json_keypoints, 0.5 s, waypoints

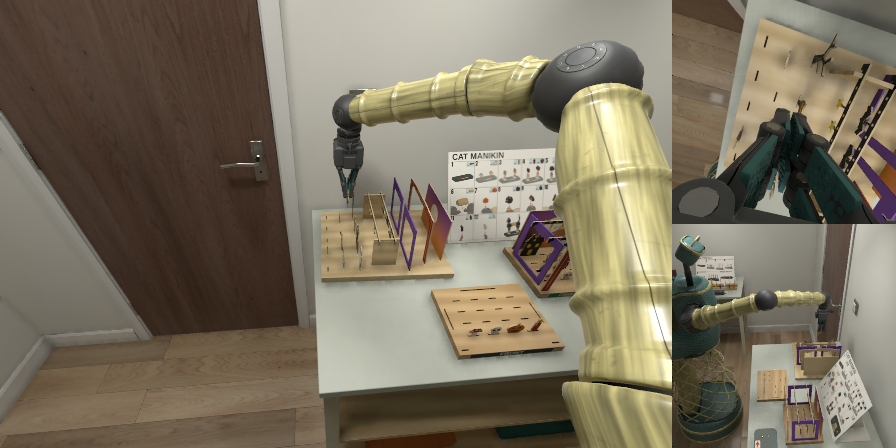R 902 -174 198, 1 0 -100, -9 -100 0, 2. Base. Camera 136 -13 673, 78 -13 -61, -16 -99 0
{"arm": {"points": [900.9, -173.5, 317.6, 902.5, -162.7, 197.6, 900.5, -185.0, 197.7]}, "base": [0.0, 0.0, 0.000]}

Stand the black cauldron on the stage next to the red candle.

{"arm": {"points": [764.5, -300.4, 364.5, 759.8, -292.2, 244.5, 768.5, -310.2, 244.6]}}
